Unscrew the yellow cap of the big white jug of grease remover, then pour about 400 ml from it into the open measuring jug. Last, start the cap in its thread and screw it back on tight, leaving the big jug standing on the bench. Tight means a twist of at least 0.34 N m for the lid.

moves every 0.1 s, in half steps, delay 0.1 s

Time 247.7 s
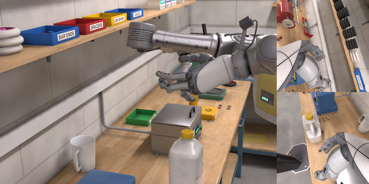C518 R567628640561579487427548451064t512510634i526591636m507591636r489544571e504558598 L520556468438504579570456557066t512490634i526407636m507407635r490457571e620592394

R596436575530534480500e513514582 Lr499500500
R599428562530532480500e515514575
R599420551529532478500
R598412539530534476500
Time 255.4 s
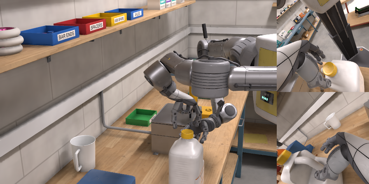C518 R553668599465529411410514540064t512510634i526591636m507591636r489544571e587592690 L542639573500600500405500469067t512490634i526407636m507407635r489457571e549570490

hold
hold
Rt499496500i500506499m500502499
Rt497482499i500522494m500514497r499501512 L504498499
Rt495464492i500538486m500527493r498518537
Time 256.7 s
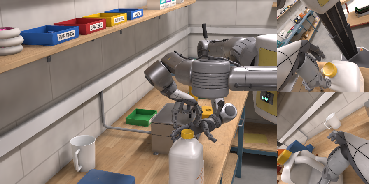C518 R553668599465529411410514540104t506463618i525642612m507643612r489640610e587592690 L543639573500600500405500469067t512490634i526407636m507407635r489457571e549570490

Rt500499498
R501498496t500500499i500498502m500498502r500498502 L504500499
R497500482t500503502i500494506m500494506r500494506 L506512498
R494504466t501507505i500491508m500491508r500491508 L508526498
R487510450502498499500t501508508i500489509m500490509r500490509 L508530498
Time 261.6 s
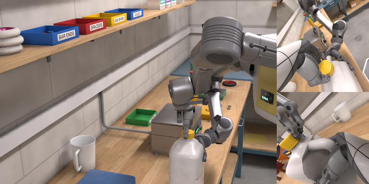C518 R544675574467529410409513538104t508486631i526620632m507616634r489619629e588619682 L544647573501600499481499402038t514479634i527424635m506426635r489453560e553544481

Rt499530503 Lt501483497i498508498m500507498
Rt499530503 Lt500500499i500499500m500500501
Rt499530503r499492502 Lt500501500m500499500
Rt499530503 Li500499500
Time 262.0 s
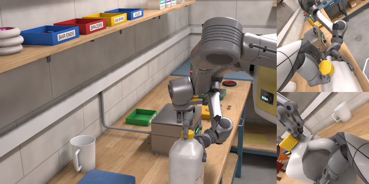C518 R544675573467529410409513538104t508486631i526619632m507616634r489619628e589619682 L543647572501600499481499402039t513480634i526424635m506426635r489453560e553544481

Rt499530503 Lt500499500i500499500m500498500
Rt499530503 Lt500499500i500498500m500498500
Rt499529503 Lt500501500i500495500m500494500r500501501
Rt499529503 Lt500503500i500492500m501491500r500502505
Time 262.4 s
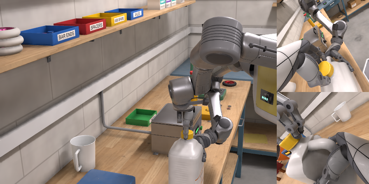C518 R544675574466529410409514539104t508486631i526619632m507616634r489619628e588619682 L544647573501600499481500402045t513484634i527422635m506423635r489453560e553544481

Rt499529503 Lt500503499i499493500m501492500r500503507
Rt499529503 Lr500502507
Rt498529503m499485501 Lt500499500m500498500r500501506
Rt498529503 Li500499500
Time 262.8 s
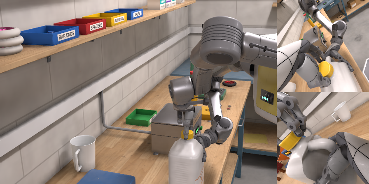C518 R544675574466529410409514539104t508486631i526619632m507616634r489619628e589619682 L544647573501600499480499402056t513487633i526414635m507414635r489456567e553544481

Rt498529503r500492502 L503500497501514502500
Rt498529503 L506500494501538502500
Rt498529503 L506500492500560500500r500500501e480624469
Rt498529503 L503498495499578498500e485614507
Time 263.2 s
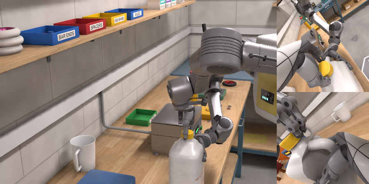C518 R544675574466529410409514539104t508486630i525619632m507616634r489619628e588619682 L544647573500600499473499404056t513485634i526413635m507413635r489457571e551553475

Rt498529503 L504498501499588498500
Rt498529503 L505498503500588500500e492562563
Rt498529503m499486501 L505498503500576500500
Rt498529503i498471507 L504498501497562499500
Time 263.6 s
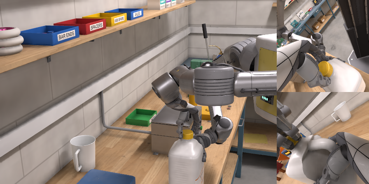C518 R544675574466529410409514539104t508486630i525619632m507616634r489619628e588619682 L544647572499600500420500441056t513485634i526413635m507413635r489457571e549573480

Rt498529503 L504498499498540501500
Rt498529503 L504498499498518501500
Rt498529503
Rt498529503
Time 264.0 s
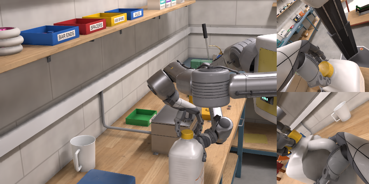C518 R544675574466529410409514539104t508486630i525619632m507616634r489618628e588619682 L545647572500600500405500468056t513485634i526413635m507413635r489457572e549576489

Rt498529503
Rt498529503
Rt498529503
Rt498529503 L502500499
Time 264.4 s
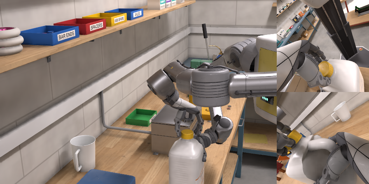C518 R544675574466529410409514539104t508486630i525619632m507616634r489619628e589619682 L545647572500600500405500468056t513485634i526413635m507413635r489457572e549576489

Rt498528503m500486501
Rt497528503
Rt497528503
Rt497528503r499491503
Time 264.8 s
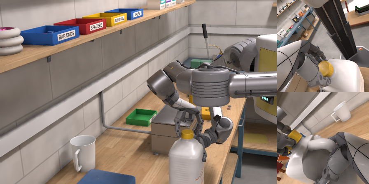C518 R544675574466529410409514539104t508486630i525619632m507616634r489619628e588619682 L544647572500600499405500468056t513485634i526413635m507413635r489457572e549576489

Rt497528503 Lt500498500i500502500m500502500
Rt497528503 Lt501494500i500506500m500506500
Rt497528503 Lt501491500i500509500m500509500
Rt497528503 Lt500501500i500510500m500510500
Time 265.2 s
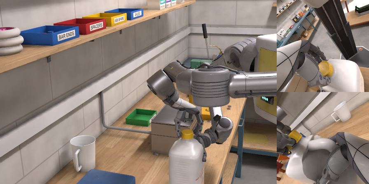C518 R544675574467529410409514539104t508486630i525619632m507616634r489618629e588619682 L544647572500600499405500468049t513483634i526417635m507417635r489457572e549576489

Rt497528503 Lt500502500i500510500m500510500
Rt497528503r500490503 Lt500494499i499500499m500500499r500500499
Rt497528502 Lt502477496i499503498m500503497r500500497
Rt497528502 Lt504465491i498509497m500509495
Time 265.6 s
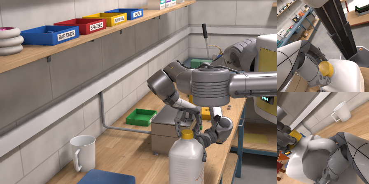C518 R544675574467529410409514539104t508486630i525619632m507616634r489618629e588619682 L545647572500600499405500468043t513484634i526425635m507425636r489457571e549576489

Rt497528502 L502498499500494500500t503464490i498514497m499513495r500500497
Rt497528502m499486501 L504498501500474500500t503464489i498517496m499516495r500500497e499490484
Rt497528502 L506498500500452500500t503465490i498518496r500500497
Rt497527502 L506498498500430500500t503465489r500500497
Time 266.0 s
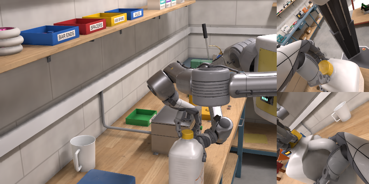C518 R544675574467529410409514539104t508486631i526619632m507616634r490619629e588619682 L544647572500600499410499456039t514479634i525423635m506424634r489456567e548575487

Rt497527502 L504498499503416501500t503464489i498516496r500499497e503456436
Rt497527502r499489503 L506498498503412501500t503463489r500499497
Rt497527502 L506498498503416501500t503464489r500499497e511406474
Rt497527502 L506498500502430499500t503464489
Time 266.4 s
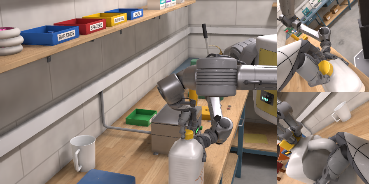C518 R544675573467529410409513539104t508486631i525619632m507616634r489619629e588619682 L544647572500600499451499413039t514479634i525424635m506425635r489456563e549565475

Rt497527502 L506498500502448499500t503464489r500499498
Rt496527502 L508498498502472499500t503464489
Rt496527502 Lt503464489r500498499
Rt496527502 Lt503464489
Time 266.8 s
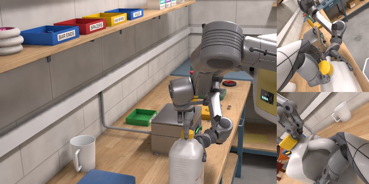C518 R544675574467529410409513538104t508486631i526619632m507616634r489619629e588619682 L544647572500600500480500402039t514479634i525424635m506424635r489454561e552546478

Rt496527502i498470507 Lt502464489
Rt496527502 Lt501474494i499512498m500510497
Rt496527502 Lt500492499i500504499m500503499
Rt496527502 Lt500501500i500500499m500500499
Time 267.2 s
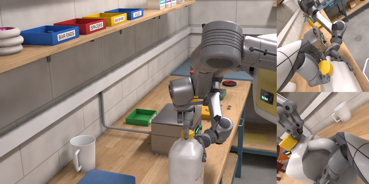C518 R544675574466529410409513539104t508486631i526619632m507616634r489619629e589619682 L544647572500600500480500402039t514479634i525424635m506424635r489453560e552546478

Rt496527502 Li500499500m500499500
Rt496527502 Lt500501500
Rt496527502 Li500499500m500499500
Rt496527502 Lt500502500i500497500m500497500
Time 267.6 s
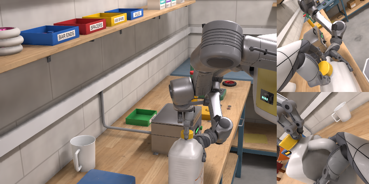C518 R544675574466529411409513539104t508486631i525619632m507616634r489619629e589619682 L544647572500600500480500402044t513482634i526422635m506422635r489453560e552546478

Rt496526502 Lt499505500i500493500m501493500r500502504
Rt496526502 Li500492500m501491500r500503507
Rt496526502 Lt500502500m501494500r500503507
Rt496526502 Lr500501506
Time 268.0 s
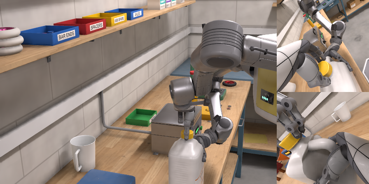C518 R544675574466529411409514539104t508486631i525619632m507616634r489619629e589619682 L544647572500600500480500402056t512486634i526415635m506414635r489456566e552546478

Rt496526502 Lt500499500r500500504
Rt496526502r500488503 L502498499500504500500
Rt496526502 L499500498498524501500t500499500
Rt496526502 L499500496498548501500r500500501e483610465
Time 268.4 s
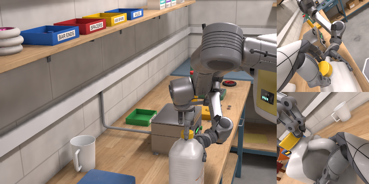C518 R544675574466529410409514539104t508486631i525619632m507616634r489618629e589619682 L544647572500600499476499403057t513486634i526413635m507413635r489456570e552547477

Rt495526502 L499498496500570500500
Rt495526502 L502498499502584499500e488600529
Rt495526502 L504498501500588500500
Rt495526502 L505498503500584500500
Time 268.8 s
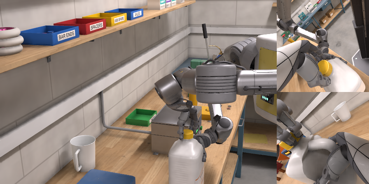C518 R544675574466529411409514539104t508486631i525619632m507616634r489618629e589619682 L544647571500600500430500428056t513485634i526413635m507413635r489456571e549570475

Rt495526502 L504498501497570499500e499528570
Rt495526502 L504498499497552499500
Rt495526502 L504498499498528501500
Rt495526502
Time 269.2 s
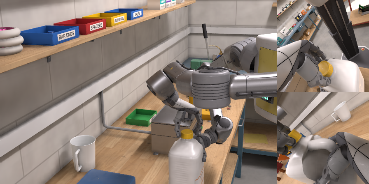C518 R544675574467529410409514539104t508486631i525619632m507616634r489618629e589619682 L544647572501600500406501467056t513485634i526413635m507413635r489456571e549577487

Rt495526502
Rt495526502i499469507
Rt495526502r499488503 Lt500498500i500502500m500502500
Rt495526502 Lt501495500i500506500m500505500
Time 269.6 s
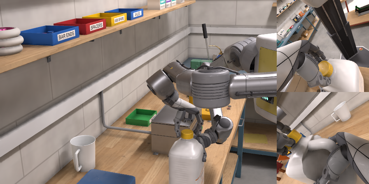C518 R544675574467529410409514539104t508486631i526619632m507616634r489618629e589619682 L544647572500600500405500468056t513485634i526413635m507413635r489456571e549577489

Rt495526502 Lt501492500i500509500m500508500
Rt495526502 Lt502490500i500510500m500510500
Rt495526502 Lt500501500i500511500m500511500
Rt495526502 Lt500496499i499500500m500500499
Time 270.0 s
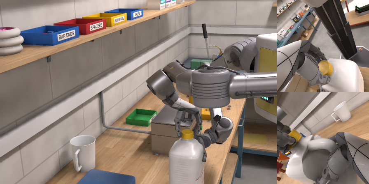C518 R544675574467529410409514539104t508486631i526619632m507616634r489618629e589619682 L544647572500600500405500468042t513480635i526423635m507421635r489456571e549577489

Rt495526502 Lt501481496i499504498m500504497r500500498
Rt495526502 Lt503466491i498509497m500509496r500500497
Rt495526502 L501498497500496500500t503464489i499514496m499514495r500500497
Rt494526502m500487501 L504498499500476500500t503464489i498517496m499517495r500500497e499490484
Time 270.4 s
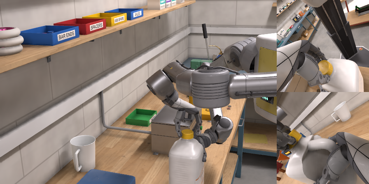C518 R544675574467529410409514539104t508486631i526619632m507616634r489618629e589619682 L544647572500600500405500468040t514478634i525423635m507421634r489456569e549577489

Rt494526502 L504498501500452500500t503465490i498518496r500500497
Rt494525502 L504498499501428502500t503465489r500500497
Rt494525502 L503498497501416502500t503464489r500499497e504460432
Rt494525502 L503498497502414499500t503464489r500499497e507434448
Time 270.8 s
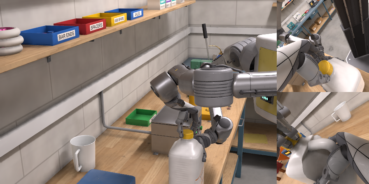C518 R544675574467529410409514539104t508486631i526619632m507616634r489618629e588619682 L544647572499600499426499433039t514478634i526424635m506423635r489456565e549574480

Rt494525502 L502498499502416499500t503464489r500499497
Rt494525502 L502498499501430502500t503464489r500499497
Rt494525502 L504498499503448501500t503464489e515400527
Rt494525502 L504498499503474501500t503465488r500499498
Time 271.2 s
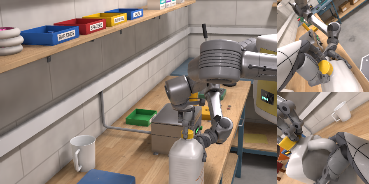C518 R544675574467529410409514538104t508486631i526619632m507616634r489618629e588619682 L544647572500600499473499404039t514478634i526424635m506422635r489455561e551556474

Rt494525502 L504498499500492500500t503464488r500499499
Rt494525502 Lt503465488
Rt494525502 Lt503465488
Rt494525502 L504498499501500502500t501475494i498512497m500512497
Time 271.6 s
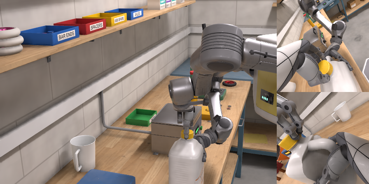C518 R544675574467529410409514538104t508486630i526619632m507616634r489618629e588619682 L544647572501600499480500402039t514478634i526423635m506422635r489454560e552548477

Rt494525502r499487504 Lt500493499i499504499m500504499
Rt494525502 Lt500501500i500499500m500499500
Rt494525502
Rt494525502r499486504 Li500499500m500499500
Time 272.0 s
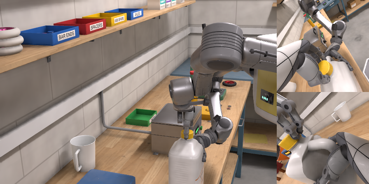C518 R544675574467529410409514539104t508486631i526619632m507616634r489618629e588619682 L544647572500600500480500402043t513480634i526422635m506421635r489453560e552547477

Rt494525502i498469507 Lt500499500i500499500m500499500
Rt494525502 Lt500502500i500497500m500497500
Rt494525502 Lt499506500i500493500m500493500r500502504
Rt494525502 Lt499506500i500493500m501492500r500503507
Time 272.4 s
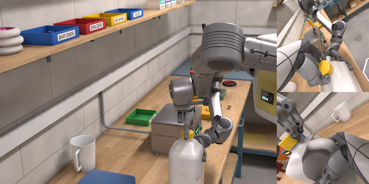C518 R544675574466529411409514539104t508486631i526619632m507616634r489618629e589619682 L544647572500600500480500402047t513482634i526420636m506418635r489454560e552547477

Rt494525502 Lt499503500m501496500r500503507
Rt494525502 Lr500501506
Rt494525502 Lt500499500r500500504
Rt494525502 L504500499500506500500r500500503
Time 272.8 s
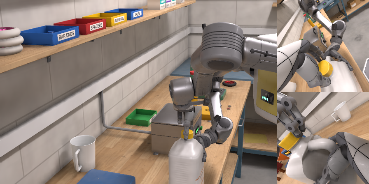C518 R544675574466529411409514539104t508486631i526619632m507616634r489618629e588619682 L544647572500600500480500402057t513486634i526414635m507413635r489457568e552547477

Rt494525502 L502500499500526500500
Rt494524502 L500498500500548500500
Rt494524502 L499498498500570500500e486608502
Rt494524502 L504498499500584500500
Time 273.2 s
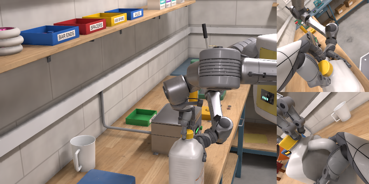C518 R544675574466530411409514539104t508486631i526619632m507616634r489618629e588619682 L544647572500600500462500407056t513485634i526414635m507413635r489457571e550560472

Rt494524502 L505498503500588500500
Rt494524502m499487501r500486504 L504498501497584499500e495544573
Rt494524502 L504498501497570499500
Rt494524502 L504498501498552501500
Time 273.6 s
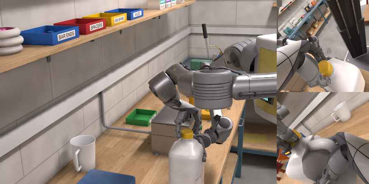C518 R544675574467530411409514539104t508486630i526619632m507616634r489618629e588619682 L544647572500600500412500452056t513485634i526414635m507413635r489457571e549575482

Rt494524502r500485504 L504500499498528501500
Rt494524502
Rt494524502
Rt494524502r499485504
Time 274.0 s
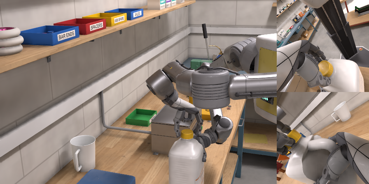C518 R544675574467529411409514539104t508486630i526619632m507616634r490618629e588619682 L544647572500600500405500469056t513485634i526414635m507413635r489457571e549577489

Rt494524502 Lt500498500i500502500m500502500
Rt494524502 Lt501495500i500506500m500506500
Rt494524502 Lt501491500i500509500m500509500
Rt494524502 L502498499t502490500i500510500m500510500
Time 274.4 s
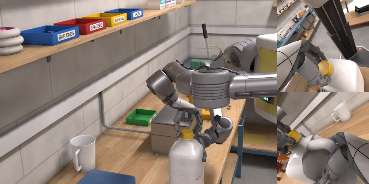C518 R544675574467530411409514539104t508486630i526619632m507616634r489618629e589619682 L544647572500600499405500468049t513482634i526418636m507417635r489457571e549577489

Rt494524502 Lt500501500i500507500m500510500
Rt494524502 Lt500499500i500501500m500501500
Rt494524502 Lt501483496i499506498m500505497r500499499
Rt494524502 Lt503468492i498512497m499510495r500500497
